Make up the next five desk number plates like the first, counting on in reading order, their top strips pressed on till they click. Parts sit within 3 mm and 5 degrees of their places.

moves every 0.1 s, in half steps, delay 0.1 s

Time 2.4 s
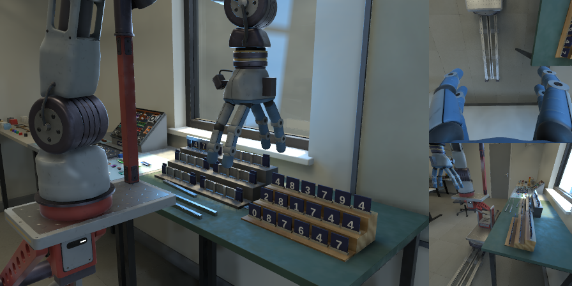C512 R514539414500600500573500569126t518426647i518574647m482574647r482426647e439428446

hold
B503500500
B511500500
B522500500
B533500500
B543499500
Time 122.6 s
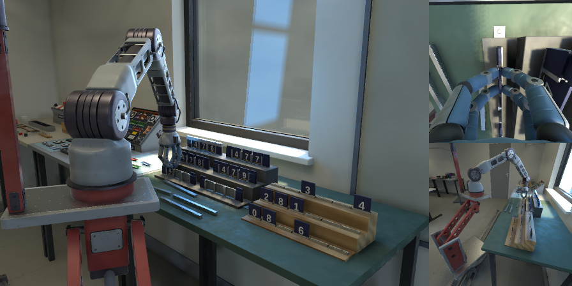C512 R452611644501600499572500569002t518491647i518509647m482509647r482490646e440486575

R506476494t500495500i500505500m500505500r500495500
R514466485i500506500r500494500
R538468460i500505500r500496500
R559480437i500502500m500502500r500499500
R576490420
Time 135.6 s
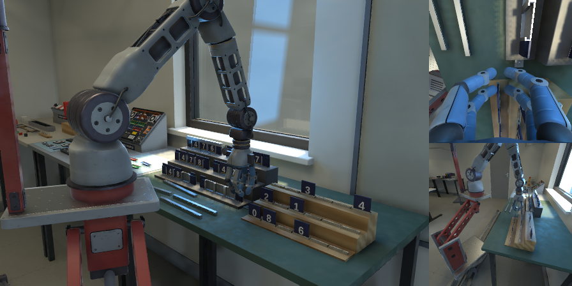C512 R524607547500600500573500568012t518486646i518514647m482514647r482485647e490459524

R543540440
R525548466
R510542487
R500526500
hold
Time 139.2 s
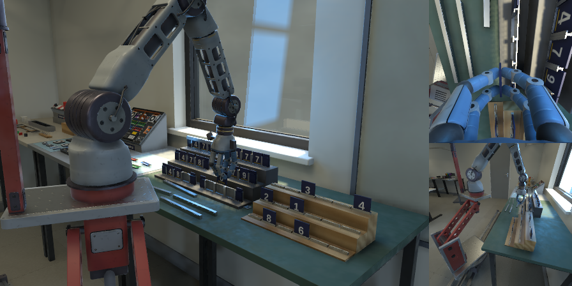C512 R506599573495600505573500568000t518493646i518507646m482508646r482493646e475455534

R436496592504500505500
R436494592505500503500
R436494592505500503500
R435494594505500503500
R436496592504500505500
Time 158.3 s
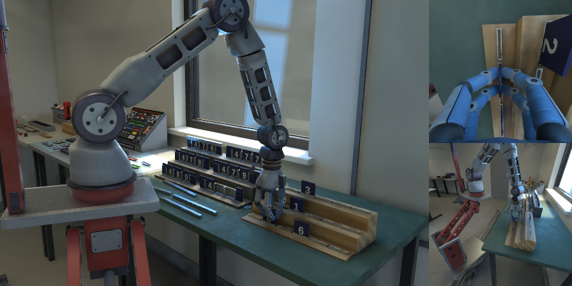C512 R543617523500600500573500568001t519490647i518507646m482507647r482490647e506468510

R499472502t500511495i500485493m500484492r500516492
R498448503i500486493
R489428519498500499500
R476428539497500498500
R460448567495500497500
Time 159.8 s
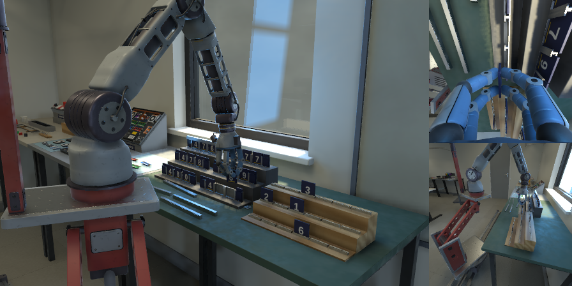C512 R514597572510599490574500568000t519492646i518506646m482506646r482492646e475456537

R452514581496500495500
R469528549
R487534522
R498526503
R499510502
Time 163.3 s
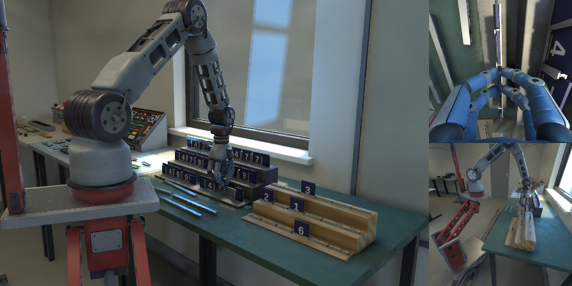C512 R506610586499600501573500568003t518490646i518509646m482509646r482490646e476467547

R510466487t500496500
R533466464t500498500i500504501m500504500
R555472442i500503500m500504500
R570478425i500503500r500499500
R572482422t500499500i500502500
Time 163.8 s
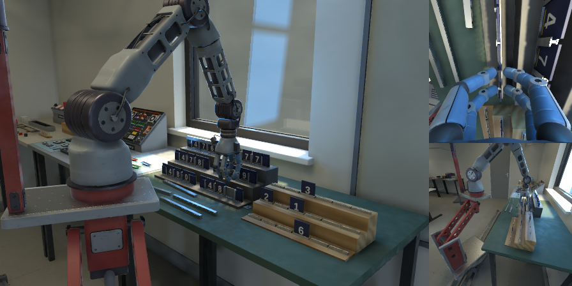C512 R516603575499600501573500568010t518487646i518513646m482514646r482487646e480461537

R574484419
R574486419498500499500r500499500
R574486419
R575486421
R576488420
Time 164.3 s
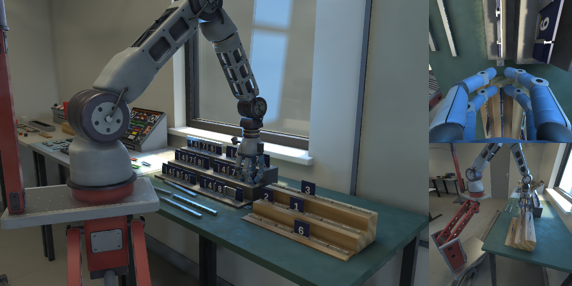C512 R535599554499600500573500568012t518486646i518514646m482514646r482486646e489459524

R576494420
R574498419
R574500419
R574500419
R573502420
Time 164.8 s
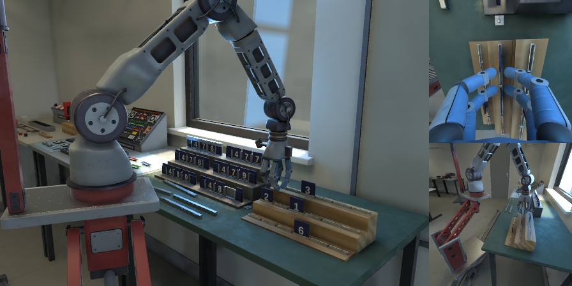C512 R552598536499600500573500568012t518486646i518514646m482514646r482486646e497461513

R564518431
R551536446
R527546470
R512540488499500497500
R501524498
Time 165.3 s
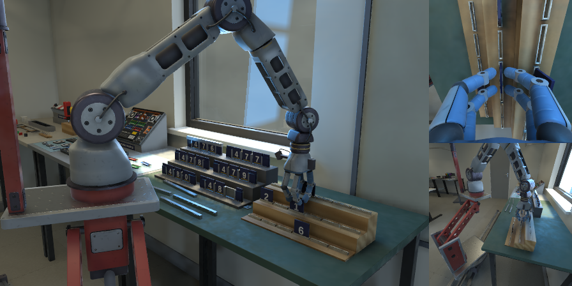C512 R564605522499600500573500568012t518486646i518514646m482514646r482486646e507468505

hold
R499504502t500500501i500502501m500502501r500500501
Ri500502501m500502501
Ri500503501m500503501
Ri500503502
hold
Ri500504502
Rm500504501
Ri500504501
Rt500503500i500499501m500501501r500502500
R501506503499500502500t500506500i500495500m500497501r500506500
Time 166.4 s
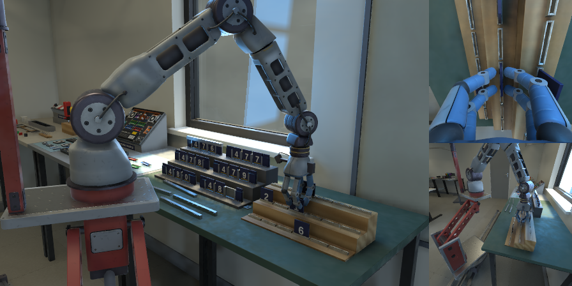C512 R564606522501600500573499568012t518485647i518514647m482513646r482486647e508469505

Rt500506500m500496501
R501508503t500506499i500494499m500495500r500506499
Rt500505500i500494500m500495500r500506500
Rt500501500i500499500m500499500r500501500
R497506501t500505497i500493497m500494497r500507497
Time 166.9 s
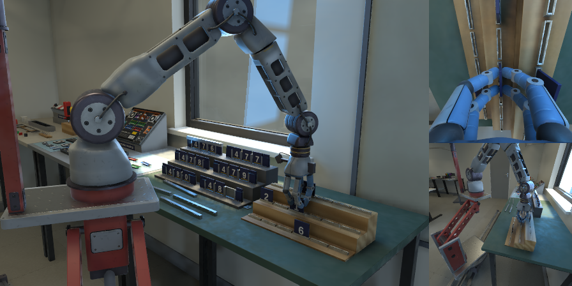C512 R565606522501600500573499568001t518492647i518509647m482509647r482491647e508469505

R497504501t500510495i500487493m500488494r500513493
R499496502t500513493i500483491m500484492r500517491
R499472502t500512494i500484492
R497446505
R484428516m500485493
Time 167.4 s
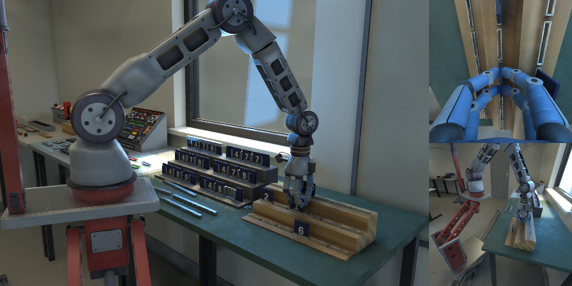C512 R564605522500600500573500568000t518493646i518508646m482508646r482493646e507468505

R469426533501500503500
R449444554504500505500
R434470572506500506500
R426488581506500506500
R423492582506500506500
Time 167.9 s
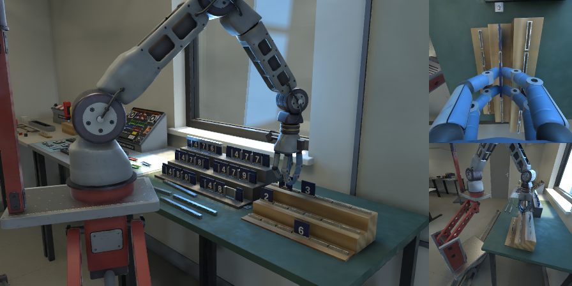C512 R555590532498600502573500568000t518493646i518508646m482508646r482493646e497458508

R424496580506500506500
R424500580506500506500
R424510580508500507500
R424516580508500507500
R424522580506500506500
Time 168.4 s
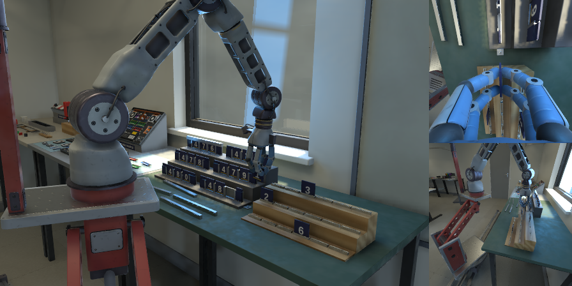C512 R533590555493599508573500568000t518493646i518508646m482508646r482493646e487455520

R425526579506500506500
R431534573506500506500
R441542563506500506500
R463544538
R485540517
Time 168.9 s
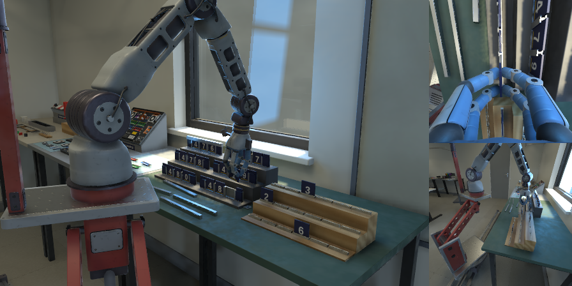C512 R518598573489599512573500568000t518493646i518508646m482508646r482493646e483458530

R498524503
hold
hold
hold
R500500500
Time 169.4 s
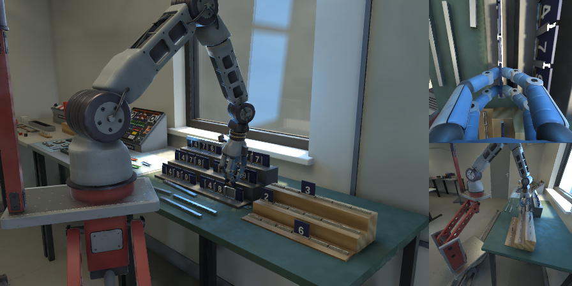C512 R516603575488599513573500568000t518493646i518508646m482508646r482493646e485461533

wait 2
R500504500503500499500
R498508499
R499512497
R500512500
R503508502
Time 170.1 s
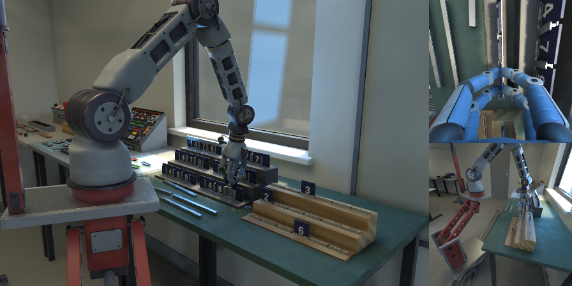C512 R515605575488598514573499568000t518493646i518508646m482508646r482493646e485462534

R505502503
R507502500498500499500
R507502497494500494500
R501506498488500488500
R493508503485500486500
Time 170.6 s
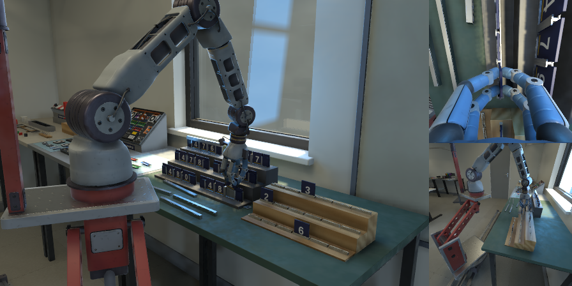C512 R517606575492599510573499568000t518493646i518508646m482508646r482493646e485463535

R492514505485500486500
R492518505488500488500
R495522504492500493500
R496522502
R500516500
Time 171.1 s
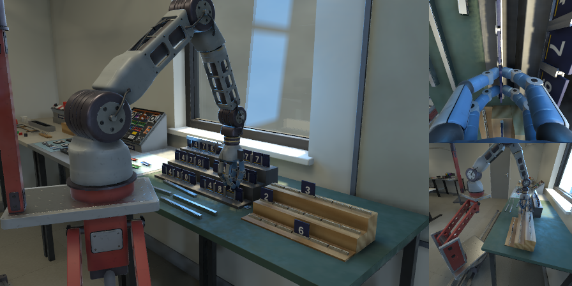C512 R516610575500600501573500568000t518493646i518508646m482508646r482493646e483466541

hold
R500502500
hold
Rt500508496i500487494m500489495r500511495
R500500500t500503499i500495498m500496499r500504499
Rt500499500i500501500m500501500r500499500
hold
Rt500499500
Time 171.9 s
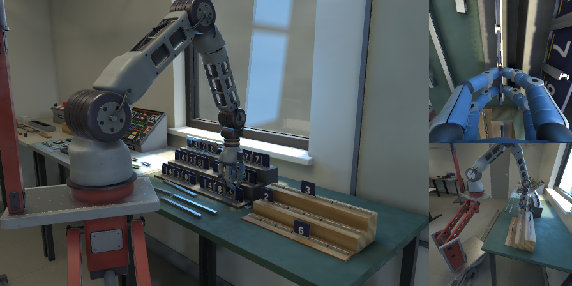C512 R516611575500600501573500568002t518491647i518509647m482509647r482491647e483466541

R500496500i500501500m500501500r500500499
R497490501t500497500i500503500m500503500r500497500
R492476498t500493500i500507500m500507500r500493500
R482466494t500492500i500508500m500508500r500492501
R454474484i500506500m500505500r500494500
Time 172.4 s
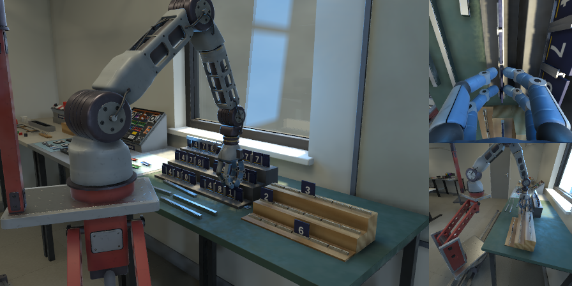C512 R514608575500600501573500568012t518486647i518514647m482514646r482487646e482465540

R423496473i500503500
R404518466498500499500m500501500
R400532464
R402538465
R412538468499500502500
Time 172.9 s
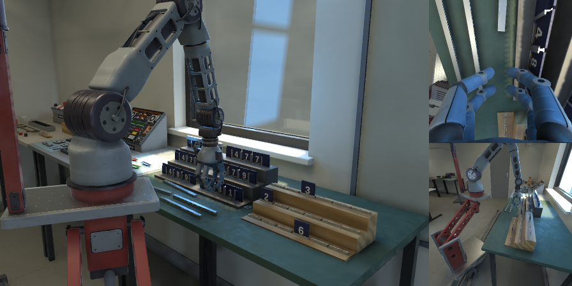C512 R494610568500600500573499568020t518482647i518518647m482518647r482483646e473459541

R434536477
R460532485
R484520492
hold
hold
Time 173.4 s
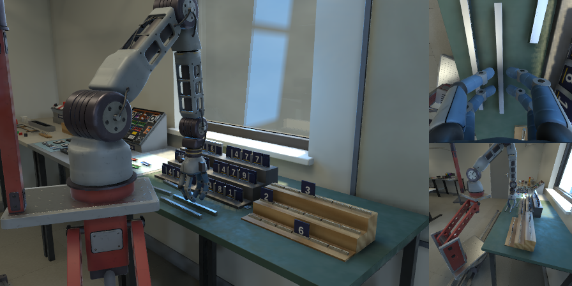C512 R482617564500600500573500568020t518482647i518518647m482518647r482483646e470462547

hold
hold
hold
hold
R496514502
